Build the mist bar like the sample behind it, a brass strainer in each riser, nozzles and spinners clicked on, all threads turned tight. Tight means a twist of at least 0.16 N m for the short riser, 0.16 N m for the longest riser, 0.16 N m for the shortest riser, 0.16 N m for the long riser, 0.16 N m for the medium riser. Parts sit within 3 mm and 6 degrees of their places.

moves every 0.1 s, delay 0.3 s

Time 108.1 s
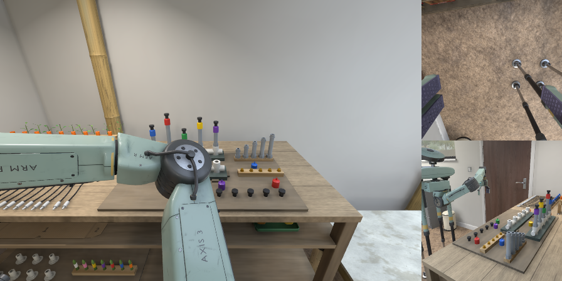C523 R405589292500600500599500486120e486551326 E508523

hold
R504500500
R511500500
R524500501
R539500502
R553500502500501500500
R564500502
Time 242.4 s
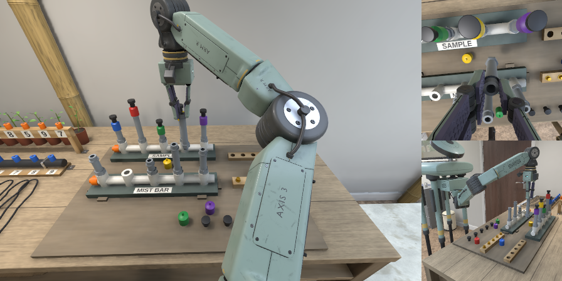C536 R474565375501600500600499498019e535545319 E500535

R442499471500477500500
R454499465500483501500
R466500463500488501500
R478502469
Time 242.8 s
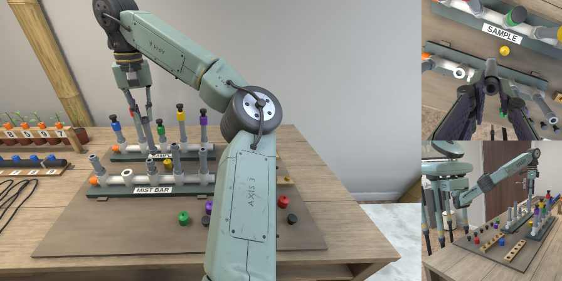C536 R444564364501600500591499542019e515544326 E500535

R486504477499498500500
R493506488
R498506496
R500504500
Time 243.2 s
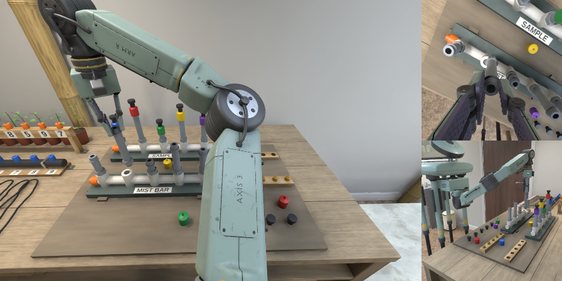C536 R434565352500600501585499552019e511544326 E500535

hold
hold
R500503500
R499506500
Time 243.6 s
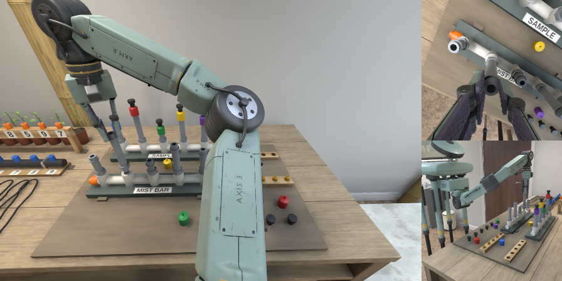C536 R433567350500600500585500553019e511545326 E500535

R499508500
R500508500
R501507500
R500505500
hold
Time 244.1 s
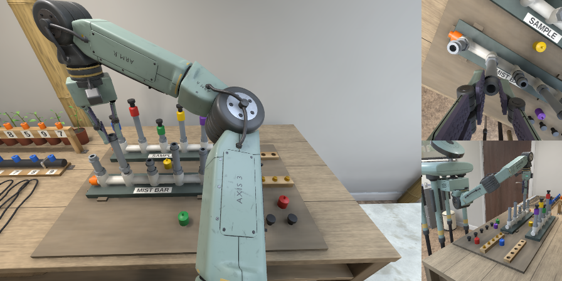C536 R432569350500600500585500553019e511546327 E500535

R499502500
hold
hold
R500502500500525501500
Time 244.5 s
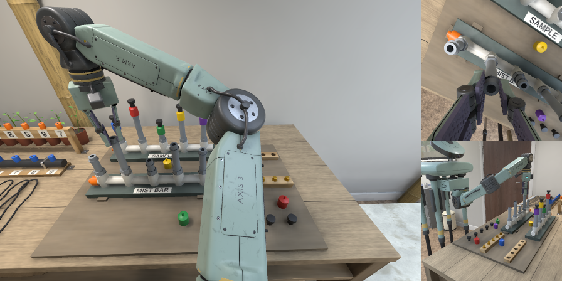C536 R432571350500600500585500552019e511547327 E500535

R500502500500550501500e507485491
R500502499500562500500
R500502499500561500500
R500502500500563500500e502493495
R499502500500563500500e499501501
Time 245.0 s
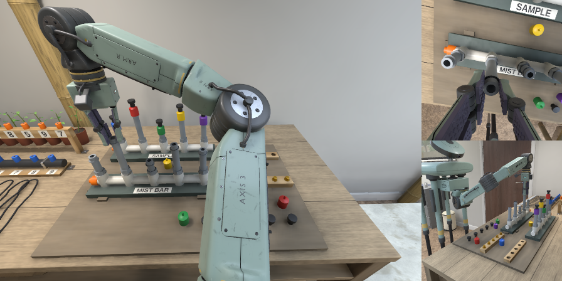C536 R433571350500600500599500511019e513544326 E500535

R499502500500563500500e499500501
R499502500500562500500e500501501
R499502500500563500500e500500500
R499502500500562500500e499502501
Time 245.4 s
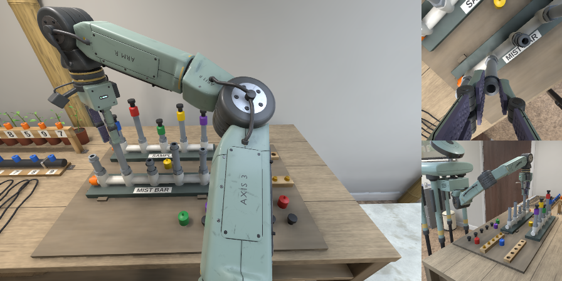C536 R433571350500600500571500430019e514540323 E500535

R499502500500563500500e500502501
R499502500500562500500e500501500
R500502500500563500500e500502501
R500502500500562500500e501499499
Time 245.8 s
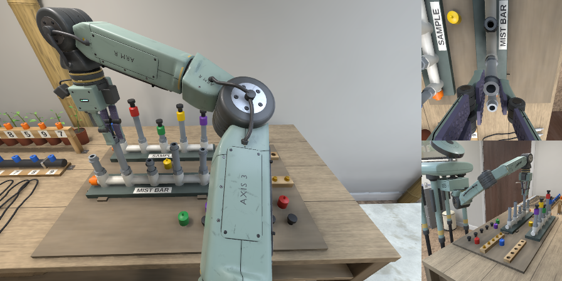C536 R432571350500600500490500400019e514540323 E500535

R500502501500563500500e500500500
R500502501500564500500e501498499
R500502501500562500500e500501501
R500502500500563500500e501500500
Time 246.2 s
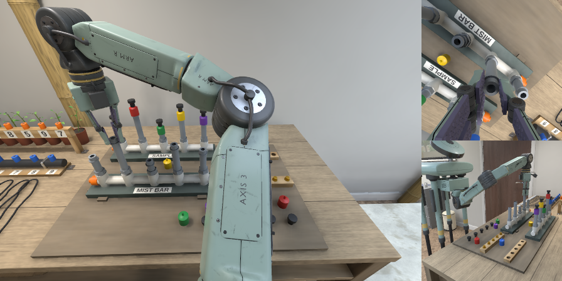C536 R432571350500600500416500446019e513540323 E500535

R500502501500562500500e501501500
R500502501500563500500e501502501
R500502500500563500500e501501500
R500502500500558500510
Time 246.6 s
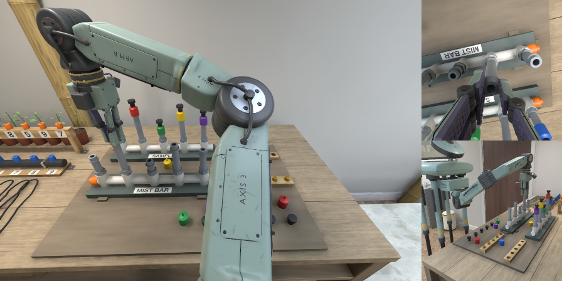C536 R432571350500600500405500530019e513540323 E500535

R500502500500538500500
R500502500500516500500
hold
R500501501500496500500
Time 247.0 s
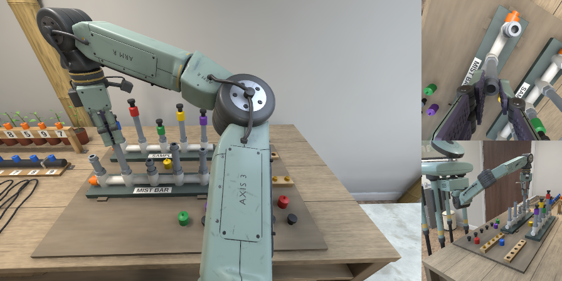C536 R432571350500600500459500591020e513539323 E500535

R500499500500475500500
R500498500500452500500
R500499500500441500500e497519512
R500500500500439500500
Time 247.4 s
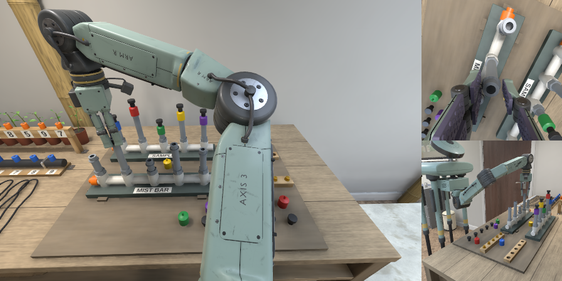C536 R432572350500600500460500591029e514538322 E500535

R500500499500438500500
R500500499500439500500
R500500500500438500500e498508504
R500500500500439500500
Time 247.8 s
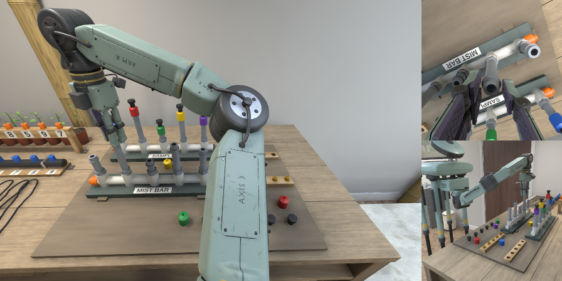C536 R433571350500600500405500531029e513544326 E500535

R500500500500438500500e500498499
R500501500500439500500
R500500500500439500500e500500500
R500500500500438500500e500500500
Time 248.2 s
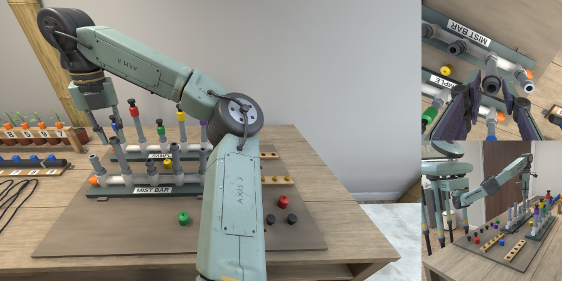C536 R432571350500600500416500445029e511549328 E500535

R501500500500439500500e501498499
R501500500500438500500e501500500
R500500500500438500500e500499500
R500500500500438500500e500499500
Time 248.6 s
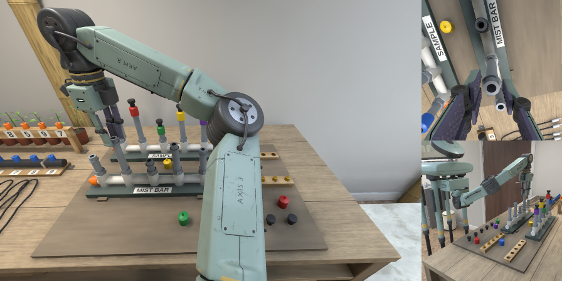C536 R432571350500600500489500401029e511548328 E500535

R500500500500438500500e500499499
R501500500500439500500e501500499
R500500500500437500500
R500500500500438500500e500500500
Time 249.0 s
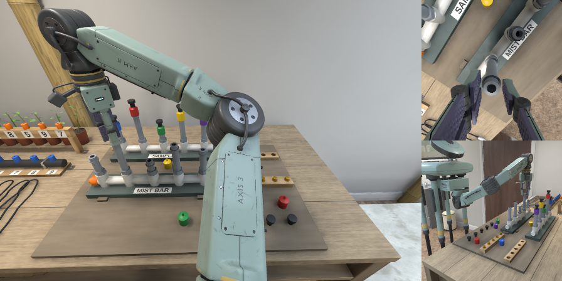C536 R433571350500600500570500429029e512548328 E500535

R500501501500437500500e500499500
R500499500501443500486e502495498
R500500500500463500500
hold
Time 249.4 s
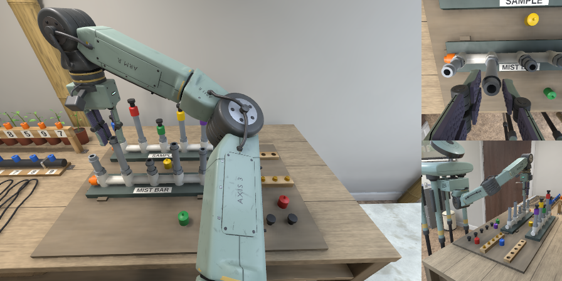C536 R433571350500600500599500511029e511549328 E500535

R500500501500498500500
hold
hold
hold
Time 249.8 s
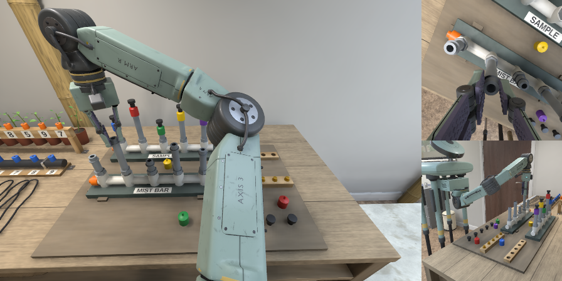C536 R433571350500600500585500552019e512549328 E500535

hold
R500500500500525500500
R500500500500550500500e505484491
R500501500500561500500
R500501500500561500500
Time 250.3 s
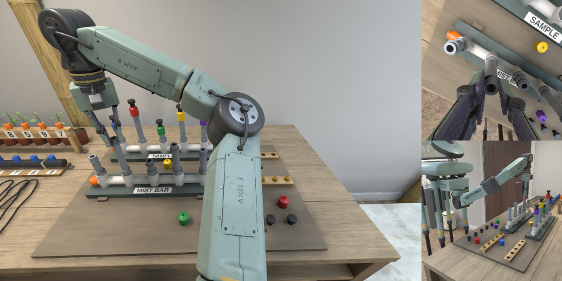C536 R433571350500600500586500550019e512548328 E500535

R500501500500562500500e502485491
R500501500500562500500e501492495
R500501500500562499500e499500500
R500500500500562499500e499499500
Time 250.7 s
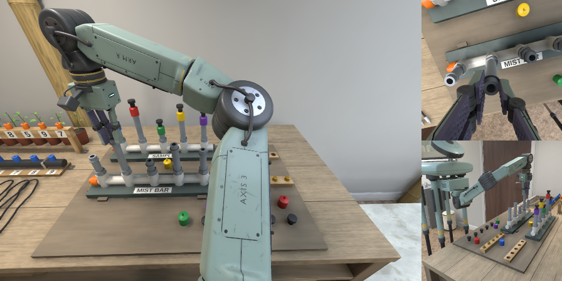C536 R433571350500600500594500466019e514542325 E500535

R500500500500561500500e499501501
R500500500500562500500e500500500
R500500500500562500500e499501501
R500501500500562500500e499501501
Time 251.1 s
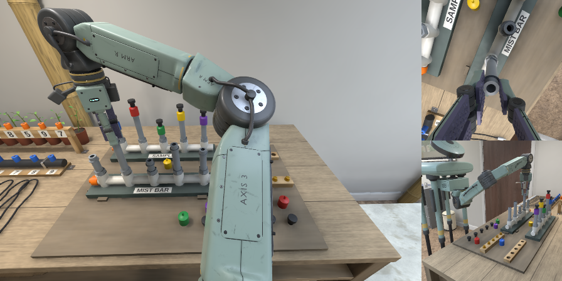C536 R433571350500600500533500406019e514540323 E500535

R500501500500561500500e499499500
R500501500500562500500e499499500
R500501500500562500500e500497498
R500500500500561500500e499501501
